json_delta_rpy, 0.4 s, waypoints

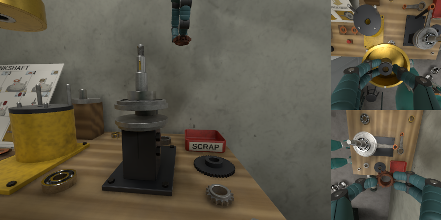R 532 -74 284, 1 0 -100, 100 -8 1, 31, tips 0 -26 130, 12 22 131, -12 23 131. L 427 205 303, 1 0 -100, -21 -98 0, 22, tips 0 21 144, 12 -18 146, -12 -18 146. Base. Head -5 8. Camera 188 -8 171, 99 -9 -14, -9 -100 0

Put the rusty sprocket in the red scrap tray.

{"right": {"position": {"x": 49.9, "y": -58.0, "z": -78.0}, "rotation": {"roll": 0.4, "pitch": 0.1, "yaw": -36.4}, "grip": 0.13, "thumb": {"thumb_x": 0.0, "thumb_y": 7.3, "thumb_z": -3.7}, "index": {"index_x": 0.0, "index_y": -6.1, "index_z": -1.9}, "middle": {"middle_x": 0.0, "middle_y": -6.2, "middle_z": -2.3}}, "left": {"position": {"x": -0.3, "y": -0.3, "z": 2.8}, "grip": 0.06, "thumb": {"thumb_x": 0.0, "thumb_y": -35.4, "thumb_z": -20.3}, "index": {"index_x": 0.0, "index_y": 29.6, "index_z": -14.3}, "middle": {"middle_x": 0.0, "middle_y": 29.6, "middle_z": -14.3}}}
